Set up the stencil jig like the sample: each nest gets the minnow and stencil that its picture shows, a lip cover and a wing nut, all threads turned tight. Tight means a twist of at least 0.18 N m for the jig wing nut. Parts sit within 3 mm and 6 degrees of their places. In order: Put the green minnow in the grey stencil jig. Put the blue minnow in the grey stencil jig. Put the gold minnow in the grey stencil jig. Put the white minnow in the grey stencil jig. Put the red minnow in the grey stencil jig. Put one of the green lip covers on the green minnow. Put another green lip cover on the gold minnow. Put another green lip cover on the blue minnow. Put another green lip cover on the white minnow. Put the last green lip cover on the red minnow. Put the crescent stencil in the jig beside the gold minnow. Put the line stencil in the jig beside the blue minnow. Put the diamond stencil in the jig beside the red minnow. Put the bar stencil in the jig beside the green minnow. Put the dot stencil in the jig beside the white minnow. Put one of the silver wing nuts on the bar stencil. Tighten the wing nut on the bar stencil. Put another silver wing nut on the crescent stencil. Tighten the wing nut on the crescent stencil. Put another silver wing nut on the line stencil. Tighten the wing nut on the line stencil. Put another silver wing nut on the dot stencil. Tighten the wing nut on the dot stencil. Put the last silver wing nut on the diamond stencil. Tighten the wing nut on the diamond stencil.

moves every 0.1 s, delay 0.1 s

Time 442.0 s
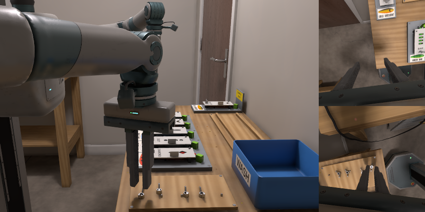C516 R489577375500600500405500531016e436501309 L492553555500600500506500400080e449509624

R499499501
hold
R499499501
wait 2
R500503500
R500506500500501500500
R499509500
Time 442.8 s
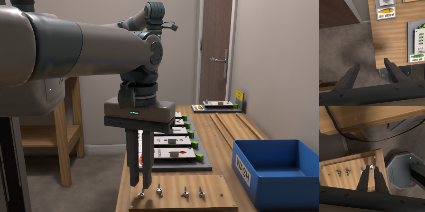C516 R489577375500600500405500531016e436501309 L492553555500600500506500400080e449509624

R499510501e504505501
R499509501e504506501
R499507500
hold
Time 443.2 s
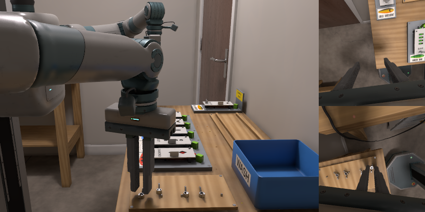C516 R489580375500600500405500532016e437502309 L492553555500600500506500400080e449509624

R499502500
hold
hold
hold
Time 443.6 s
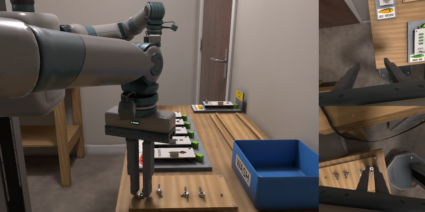C516 R489582375500600500405500532016e437503309 L492553555500600500506500400080e449509624

R499499500500500500484
hold
hold
hold
hold
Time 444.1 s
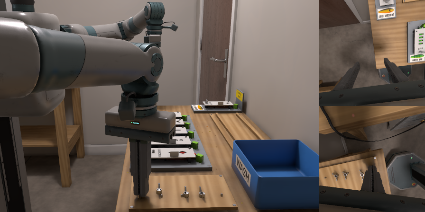C516 R489582375500600500405500532002e437503309 L492553555500600500506500400080e449509624

hold
R499491500
R499482502
R500471512499497500500
R500465524499494500500
R500471542499490500500
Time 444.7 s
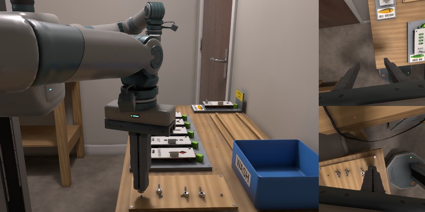C516 R489577376500600500405500531002e437502309 L492553555500600500506500400080e449509624

R501481557500489500500e552468529
R501492567500488501500e562467536
R501497570501488500500e565469546
R500499572501488500500e565474550
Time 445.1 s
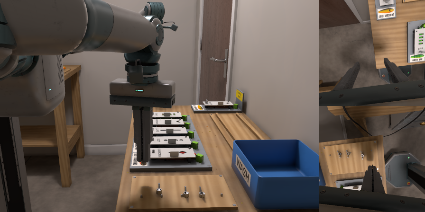C516 R490570392500600499402500520002e452492317 L492553555500600500506500400080e449509624

R500499572501488500500e563476555
R500499572501488500500e561480561
R501499572501488500500e557483564
R500500572501488500500e552486566
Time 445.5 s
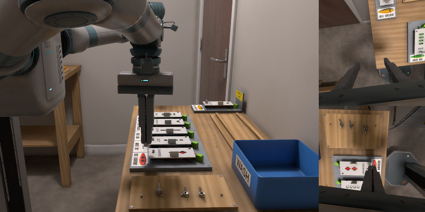C516 R490569416500600499400500506002e473483335 L492553555500600500506500400080e449509624

R501500572502488500500e547489569
R501500571501488500500e542490570
R500499571501488500500e538494571
R500499571501488500500e533497572
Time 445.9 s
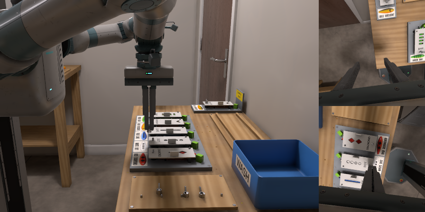C516 R491569439500600499400500492002e490478359 L492553555500600500506500400080e449509624

R501499571501488500500e528499571
R501500568501488500500e523501569
R500501563501489500500e518504563
R500505548501491499500e513506548
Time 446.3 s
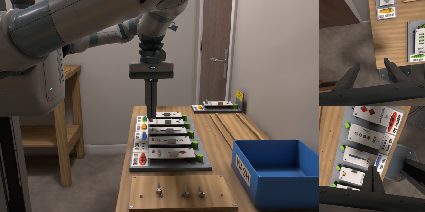C516 R491570463500600499402499479002e500477383 L492553555500600500506500400080e449509624

R500508532501494499500
R500507516
hold
hold
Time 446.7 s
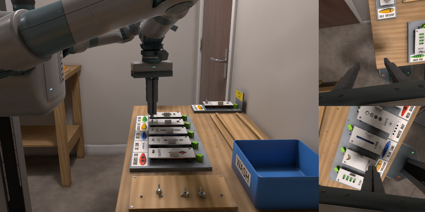C516 R492572476500600499404500471002e503478397 L492553555500600500506500400080e449509624

hold
hold
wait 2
R498499498
hold
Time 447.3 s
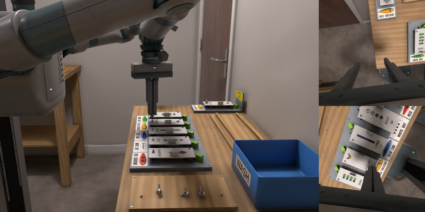C516 R492572477500600500404500470002e503479397 L492553555500600500506500400080e449509624

R499499498
hold
hold
R499501499
R499503499
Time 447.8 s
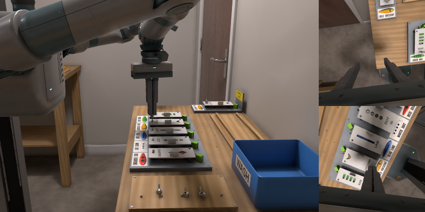C516 R492572476500600500404500470002e503479397 L492553555500600500506500400080e449509624

R499505499
R499506499
R499506499
R499506499
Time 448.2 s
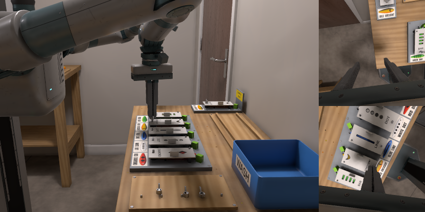C516 R492574476500600500404500470002e504480397 L492553555500600500506500400080e449509624

R499504499
hold
hold
R499501498500522500500
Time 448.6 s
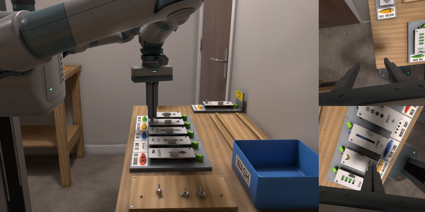C516 R492575477500600500404500470002e504481397 L492553555500600500506500400080e449509624

R499501498500544500500e498493502
R499501498500562500500
R498501498500564500525
R498501498500548500500e497490504
